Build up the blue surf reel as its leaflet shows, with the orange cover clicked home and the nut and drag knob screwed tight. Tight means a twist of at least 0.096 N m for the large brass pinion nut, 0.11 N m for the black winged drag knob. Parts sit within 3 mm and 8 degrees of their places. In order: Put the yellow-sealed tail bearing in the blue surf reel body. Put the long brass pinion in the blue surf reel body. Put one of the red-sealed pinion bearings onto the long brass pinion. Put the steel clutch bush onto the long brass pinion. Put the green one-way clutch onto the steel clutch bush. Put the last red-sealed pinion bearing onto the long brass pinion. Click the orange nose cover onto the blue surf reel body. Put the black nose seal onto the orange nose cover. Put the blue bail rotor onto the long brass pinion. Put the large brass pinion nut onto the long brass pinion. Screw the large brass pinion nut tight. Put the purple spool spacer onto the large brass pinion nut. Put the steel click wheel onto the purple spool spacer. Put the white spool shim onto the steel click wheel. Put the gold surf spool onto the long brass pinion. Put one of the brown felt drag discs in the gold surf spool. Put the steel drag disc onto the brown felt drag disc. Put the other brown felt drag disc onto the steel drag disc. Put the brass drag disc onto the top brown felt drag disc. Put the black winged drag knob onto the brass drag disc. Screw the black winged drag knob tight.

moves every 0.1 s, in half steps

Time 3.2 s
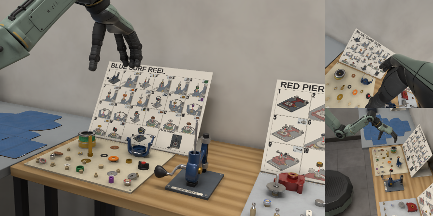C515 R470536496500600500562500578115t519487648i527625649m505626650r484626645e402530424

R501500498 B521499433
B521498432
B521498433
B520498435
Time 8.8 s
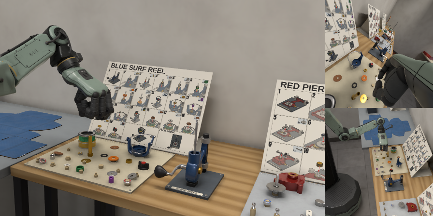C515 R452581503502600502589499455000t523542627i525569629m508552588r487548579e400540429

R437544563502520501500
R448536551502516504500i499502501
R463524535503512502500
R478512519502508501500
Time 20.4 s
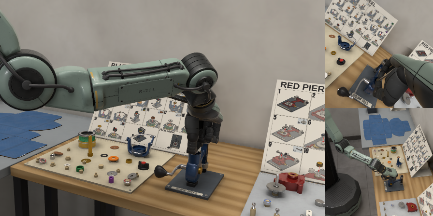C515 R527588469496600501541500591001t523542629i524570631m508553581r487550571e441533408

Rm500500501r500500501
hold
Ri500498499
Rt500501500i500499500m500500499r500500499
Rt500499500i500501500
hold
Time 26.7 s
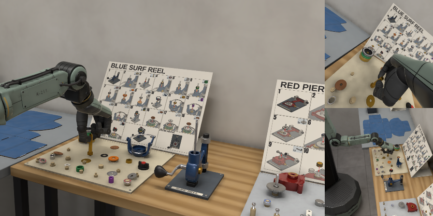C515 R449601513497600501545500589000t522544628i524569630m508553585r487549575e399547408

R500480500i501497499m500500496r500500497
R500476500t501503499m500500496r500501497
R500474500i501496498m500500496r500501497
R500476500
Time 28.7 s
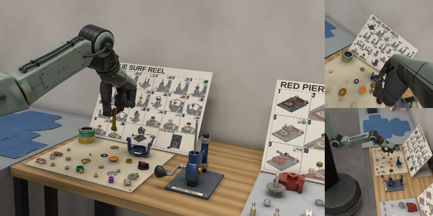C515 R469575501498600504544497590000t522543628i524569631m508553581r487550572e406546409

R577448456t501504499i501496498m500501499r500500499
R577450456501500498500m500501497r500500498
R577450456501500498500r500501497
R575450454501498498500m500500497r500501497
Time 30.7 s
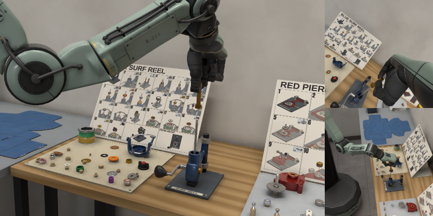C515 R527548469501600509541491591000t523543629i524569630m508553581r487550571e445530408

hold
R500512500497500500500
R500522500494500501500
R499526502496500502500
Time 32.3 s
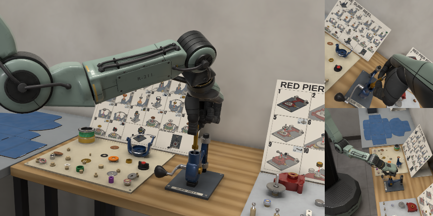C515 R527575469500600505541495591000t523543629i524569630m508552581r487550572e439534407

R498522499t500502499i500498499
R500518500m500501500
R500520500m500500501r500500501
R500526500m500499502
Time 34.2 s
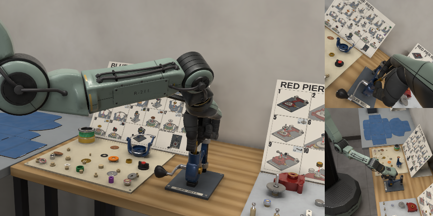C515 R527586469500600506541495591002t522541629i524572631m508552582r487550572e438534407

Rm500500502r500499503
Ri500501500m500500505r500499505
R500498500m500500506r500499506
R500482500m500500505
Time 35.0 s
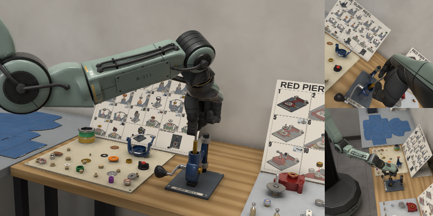C515 R526572469501600506541494591005t522539629i524574631m508552589r487549579e439534407

R464420498500514503500t500499500i500502500
R438460495499524504500t500498500
R416504494498532503500
R414546494498534503500
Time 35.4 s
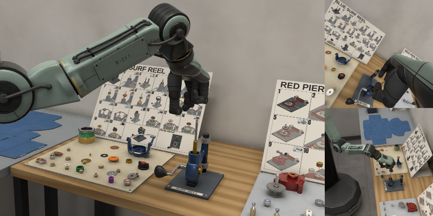C515 R514563468500600505557496582008t522537629i524576631m508552589r487549579e428540406

R424572494498530503500
R431586495498526503500
R438590495498524503500
R438590495499524502500
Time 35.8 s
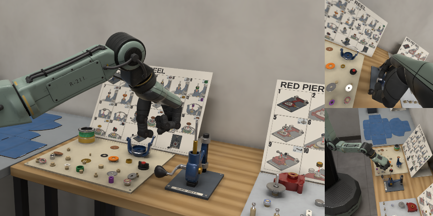C515 R500578467499600504571498570008t522537629i524576631m508552589r487549579e408547400

R438588495499524502500
R441586495499522502500
R450580497500520500500
R464564498500514500500
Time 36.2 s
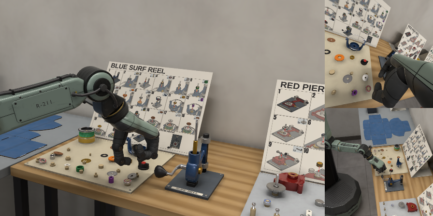C515 R486599465499600503584499554008t522537629i524576631m508552589r487549579e394549393

R481544498500508500500
R491524498
hold
hold
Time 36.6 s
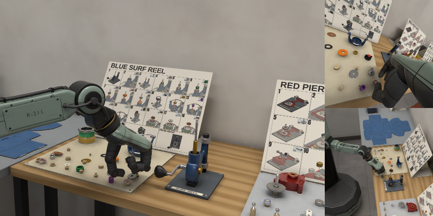C515 R483605465499600503586499551008t522537629i524576631m508552589r487549579e392549391

hold
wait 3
R501512498
R501522498
R500522500
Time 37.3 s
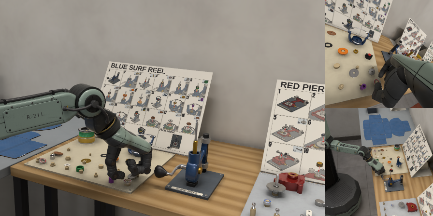C515 R483608465499600503586499552008t522537629i524576631m508552589r487549579e392549392

R500518500
R500510500
hold
R500500500
Rt500503500i500498500
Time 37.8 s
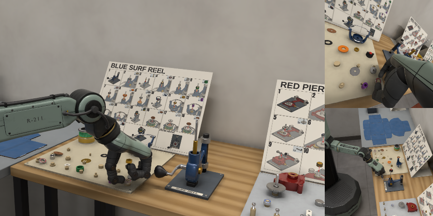C515 R483610465499600503586499551008t522537629i524576631m508552589r487549579e392549392

Rt500506500i500495500
Ri500495500
Rt500499500i501495500
Rt500500498i500498499
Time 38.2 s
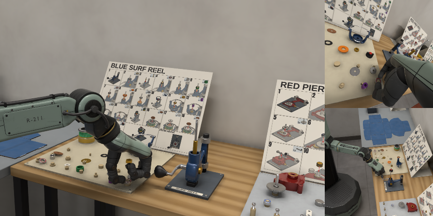C515 R483610465499600503586499551005t522538630i524572632m508552589r487549579e392549392

R500502500499500502500t501503497i501496497m500500497r500500497
Rm500499496
R500496500t501506498r500500496
R500490500m500500496r500500497
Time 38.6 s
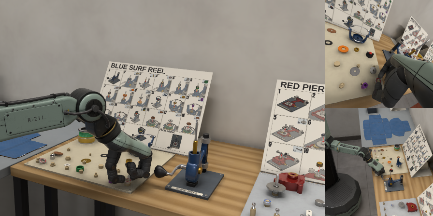C515 R483610465498600503586500551005t522538629i524572630m508551586r487549576e392549392

R500486500m500500496r500500497
R500482500t500503498i500497499m500500496r500500497
R500476500t500503499m500501497r500501497
R500474500m500501499r500501499
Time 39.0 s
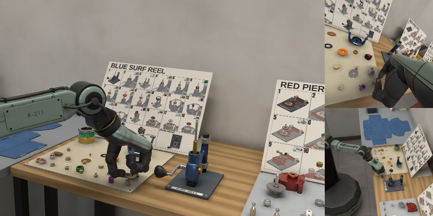C515 R483605465498600503586500551005t522538629i524572631m508552581r487550572e392549392

R500482500
Rm500500501
hold
hold
R509484502500498500500
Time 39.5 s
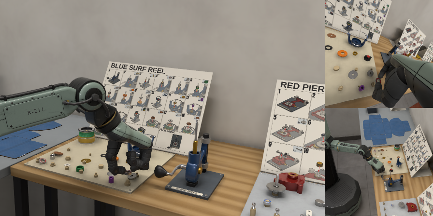C515 R483604465498600503586500551005t522538629i524572631m508552581r487550572e392549392

R517466501500494500500
R529444502500486500500
R538426504500480500500
R549414505500476500500
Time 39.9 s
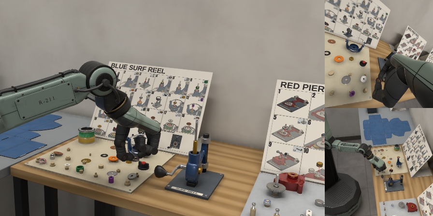C515 R489592466499600503580500560005t522538629i524572631m508552582r487550572e398549395

R552412505500472500500
R555410504502468501500
R558410504500466503500t501504498
R562412505499466502500i501496499m500501499r500500499
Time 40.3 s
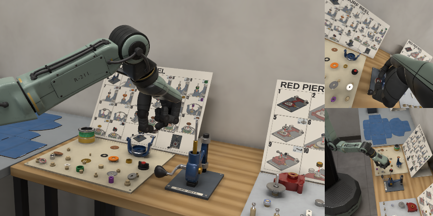C515 R501572467498600503564499577005t522538629i524572631m508552582r487550572e415545402

R566420505500468500500t501505498m500501498r500500498
R578442507500472500500i501496498m500501497r500501498
R585464507500478500500r500501498
R576482506502486501500
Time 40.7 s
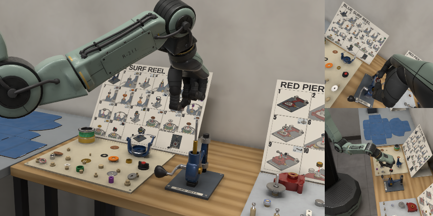C515 R518559468497600502545500589005t522538629i524572631m508554579r487551570e437535408

R559494505500492500500
R535498504500494500500
R516500502
R506500499
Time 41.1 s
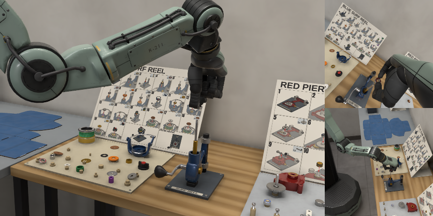C515 R527558469496600502541500591005t522538629i524572631m508554578r487551570e445529410

Rt500504498
R500500500t500503499i500497499m500500501r500499501
Rm500499502r500499502
R500500500501500498500m500499503
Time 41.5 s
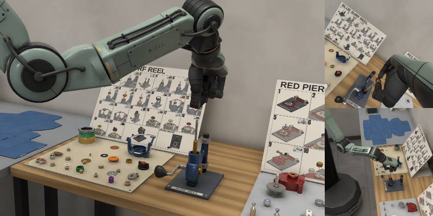C515 R527558469496600502541500591005t522538629i524572631m508553579r487550570e445529410

Rr500500502
hold
hold
R500512500503500500500
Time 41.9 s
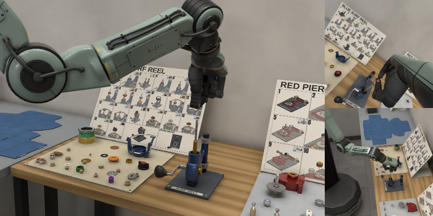C515 R527558469497600502541499591005t522538629i524572631m508553581r487550572e445529410

R498524499506500499500
R500526497
R500524497503500500500
R500518500
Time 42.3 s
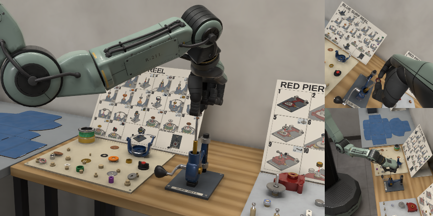C515 R527563469497600505541496591005t522538629i524572631m508553581r487550572e443531408

R499516502
R499516502
R500524500
R500536500
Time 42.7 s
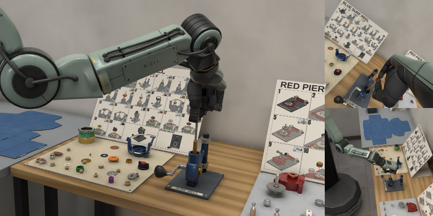C515 R527568469497600506541496591005t522538629i524572631m508553581r487550572e442532408

R500548500
R498548499
R500542500
R500528500
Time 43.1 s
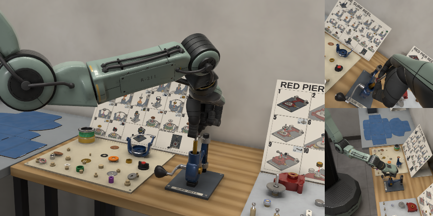C515 R527578469497600506541496591005t522538629i524572631m508553581r487550572e441533407

R500518500
R500516500
R500522500
R500528500
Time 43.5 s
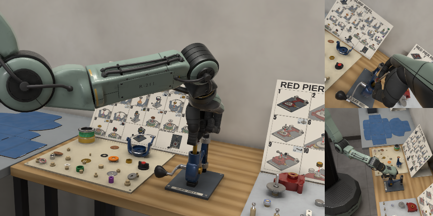C515 R527582469497600506541496591005t522538629i524572631m508553581r487550572e440533407

R500532500
R500526500
R498518499
hold
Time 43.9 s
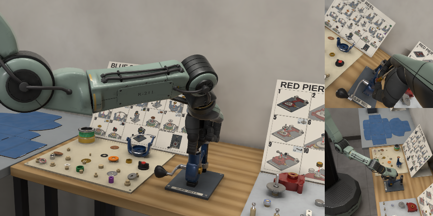C515 R527588469497600506541496591005t522538629i524572631m508553581r487550572e440533407

R500502500
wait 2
Rt500502499
Rt500501500i500499500
Rt500499500i500501500
hold
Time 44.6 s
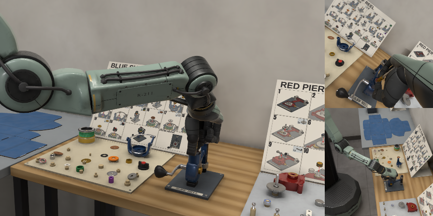C515 R527588469497600506541496591005t522538629i524572631m508553581r487550572e440533407

Rt500498500i500502500
Rt500498500i499504500m500500503r500499503
Rt500499500m500500506r500499505
Ri500502499m500500506r500499506
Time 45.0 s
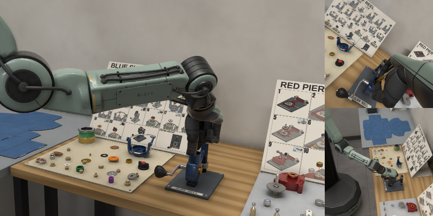C515 R527588469497600506541496591008t522536629i523575631m508552583r487550574e440533407

R500498500m500500505r500499504
R500484500
R500464500r500500501
R500438500r500500501
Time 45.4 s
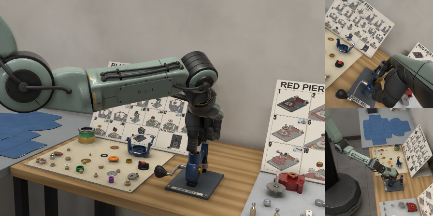C515 R527584469498600506541496591009t522536629i524576630m508552589r487548579e440533407

R498420499
R496406502499498502500
R489406504499494502500
R462436514499484502500
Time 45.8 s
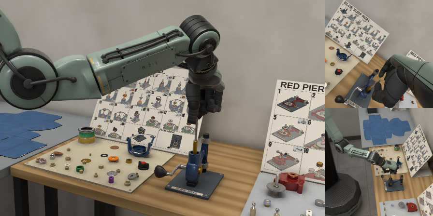C515 R526567469498600506540496592009t522536629i524576630m508552589r487548580e442532408

R432472523499472502500
R418500531499466502500
R414516533500464500500
R414530530499464502500
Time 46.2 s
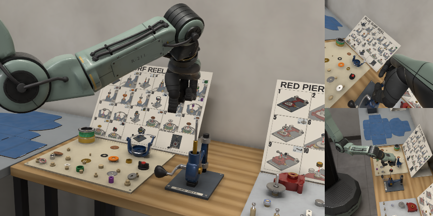C515 R511562474497600504520496598009t522536629i524576630m508552589r487548580e436535409

R414536530499464502500
R414540530500464500500
R414542530500464500500
R417540530499464502500
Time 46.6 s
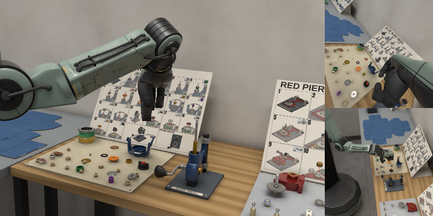C515 R490571481497600503489497599009t522536629i524576630m508552589r487548580e428539410

R417538530499464502500
R417538530499464502500
R415542528500464500500
R417540530500466500500
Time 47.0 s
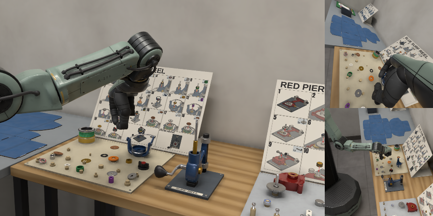C515 R474579487497600501465498594009t522536629i524576630m508552589r487548580e421541412

R414538530500466500500
R414538530500464500500
R417538530499464502500
R417538530499466502500
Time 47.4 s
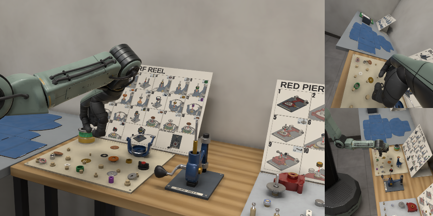C515 R454588493498600499441499581009t522536629i524576630m508552589r487548580e415542415

R415538528500466500500
R415538528500466500500
R417538530500466500500
R423538529502468501500
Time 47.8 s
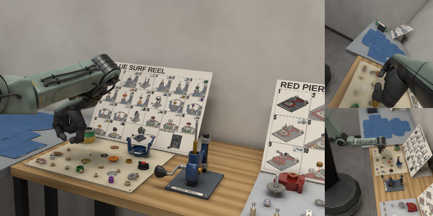C515 R435597500498600497422500562009t522536629i524576630m508552589r487548580e411542419

R431538525502470501500
R452534516500480500500
R474528508500490500500
R490516503502496501500
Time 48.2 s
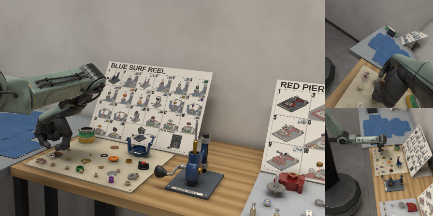C515 R422606504499600497411501545009t522536629i524576630m508552589r487548580e408541423

R497504500
hold
hold
hold
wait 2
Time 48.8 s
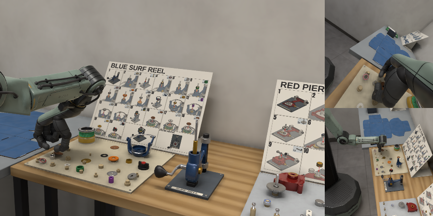C515 R421606504499600497411500545009t522536629i524576630m508552589r487548580e408541423

R500508500
R500516500
R500522500
R500524500
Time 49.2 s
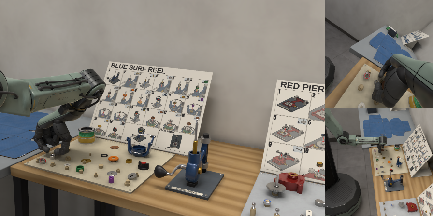C515 R421609504499600497411500545009t522536629i524576630m508552589r487548580e409541423

R500518500
R500512500
hold
hold
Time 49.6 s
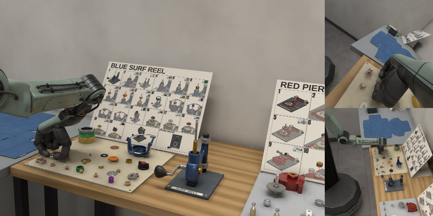C515 R421612504499600497411500545009t522536629i524576630m508552589r487548580e409541424

Rt500501499i500499500
R500500500t500504499i500495500
hold
Ri500495500
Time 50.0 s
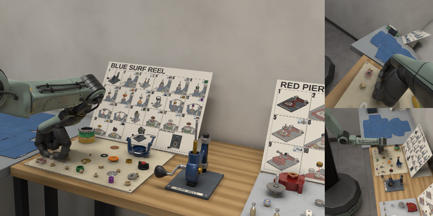C515 R421612504499600497411500545004t522539628i524572631m508552589r487548580e409541424

Rt500502500i500495500
Rt500497500i500499500
Rt500499500i500499499m499500499r500500499
Rt501501499i501498498m500500496r500500496
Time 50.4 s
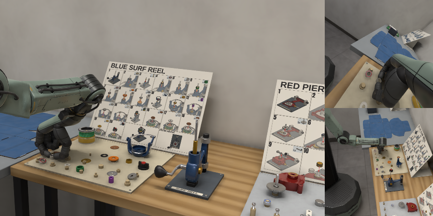C515 R421612504499600497411500545004t522538628i524571630m508552589r487548579e409541424

Rt501504499i501496499
R500496500m500500496r500500496
R500492500t500503499i500497499m500500496r500500497
R500486500t500504499i500496498m500500496r500500497
